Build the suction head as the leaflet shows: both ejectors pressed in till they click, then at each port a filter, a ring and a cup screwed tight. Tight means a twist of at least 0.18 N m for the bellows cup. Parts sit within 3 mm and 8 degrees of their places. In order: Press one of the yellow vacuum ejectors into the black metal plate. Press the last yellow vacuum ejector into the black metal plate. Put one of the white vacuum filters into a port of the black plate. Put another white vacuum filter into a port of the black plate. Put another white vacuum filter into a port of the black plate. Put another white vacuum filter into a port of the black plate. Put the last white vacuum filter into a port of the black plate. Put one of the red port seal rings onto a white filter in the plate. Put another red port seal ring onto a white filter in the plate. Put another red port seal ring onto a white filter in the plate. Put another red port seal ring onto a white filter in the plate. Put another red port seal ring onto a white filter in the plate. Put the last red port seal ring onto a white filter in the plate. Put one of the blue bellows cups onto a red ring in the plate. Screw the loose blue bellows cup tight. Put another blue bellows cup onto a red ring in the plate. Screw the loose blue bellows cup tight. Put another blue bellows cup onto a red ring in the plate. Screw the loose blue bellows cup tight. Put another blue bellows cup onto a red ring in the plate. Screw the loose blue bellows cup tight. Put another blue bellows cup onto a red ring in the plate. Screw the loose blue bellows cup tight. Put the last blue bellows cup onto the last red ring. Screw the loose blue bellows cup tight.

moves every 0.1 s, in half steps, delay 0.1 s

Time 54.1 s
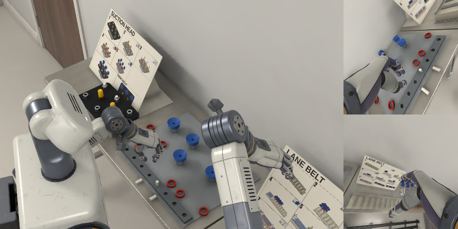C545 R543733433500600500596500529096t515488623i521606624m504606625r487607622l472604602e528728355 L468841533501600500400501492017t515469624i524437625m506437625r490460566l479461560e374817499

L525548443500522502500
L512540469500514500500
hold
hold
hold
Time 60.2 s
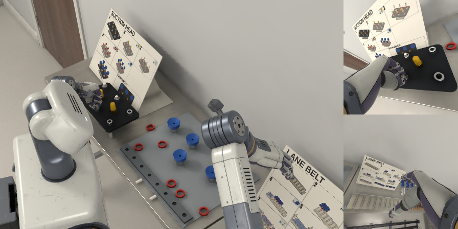C545 R543733432500600500596500529096t515488623i521606624m504606625r487607622l472604602e528728355 L410842608511599502454507412001t515462624i523442626m506450623r490457556l479458551e372813509

L500502500
Lm500498501
hold
hold
hold
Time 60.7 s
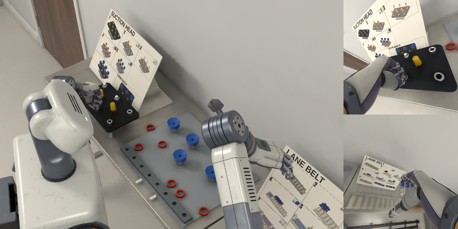C545 R543733432500600500596500529096t515488623i521606624m504606625r487607622l472604602e528728355 L410842608511599502454507412001t515462624i523442626m506450623r490457556l479458551e372813509

hold
Lt502495499i499506498
L500500500t500499500i500501500m500500501
Lt500502500i500498500m500498500
Lt500504500i500496500m500496500
Lt500506499i499495499m500490500r500501502l500501501
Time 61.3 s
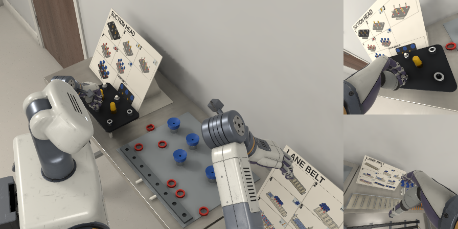C545 R543733433500600500596500529096t515488623i521606624m504606625r487607622l472604602e528728355 L410842608511599502454507412005t515464624i524440626m506449623r490457556l479458551e372813509

Lt500506500i500496499m500489501r500502504l500501504
Lt500503500i500499500m500492502l500502506
Lr500501506
Lt500499500i500502500l500500502
Lr500500504l500500502
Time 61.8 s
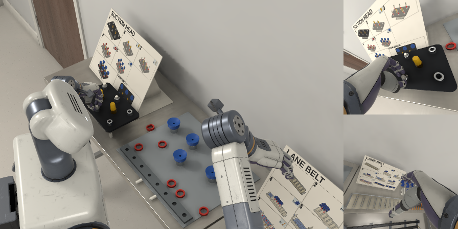C545 R543733433500600500596500529096t515488623i521606624m504606625r487607622l472604602e528728355 L410842608511599502454507412016t515469624i523437626m506438625r490459562l478460556e372813509

L500492500
L500478500r500500502
L500460500r500500502l501500501
L500444500l501500501
L500442500
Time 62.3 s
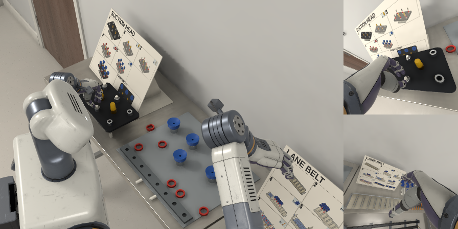C545 R543733433500600500596500529096t515488623i521606624m504606625r487607622l472604602e528728355 L410837608511599502454507412015t515468624i523438626m506438625r490459565l478460558e371812510

L500452500r500501501l500501501
L500470500
L500486500
hold
hold
